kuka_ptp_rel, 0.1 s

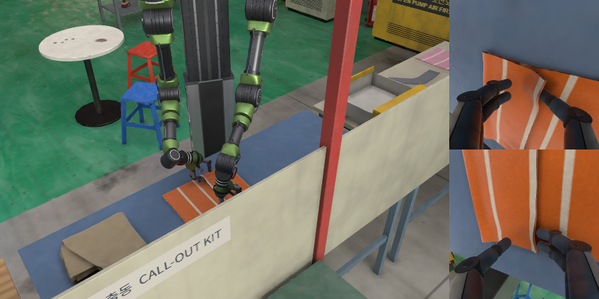R joints 9 -13 81 55 -107 54, 275 -110 39, -15 41 -90, 36 -82 -44, 41, tips 0 -30 145, 12 28 146, -12 28 146. L joints -32 25 46 10 -60 146, 482 -18 38, -24 38 -89, 40 -80 -45, 40, tips 0 29 146, 12 -28 147, -12 -28 146. Torso joints 802. Base. Camera 1857 -292 1367, -79 14 -60, 21 98 -4

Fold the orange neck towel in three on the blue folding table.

R: PTP_REL {A1 0.53, A2 -0.09, A3 1.07, A4 -1.04, A5 -0.35, A6 0.26}
L: PTP_REL {A1 -0.35, A2 0.08, A3 0.34, A4 0.09, A5 0.70, A6 0.47}
L: GRIP(39.5)
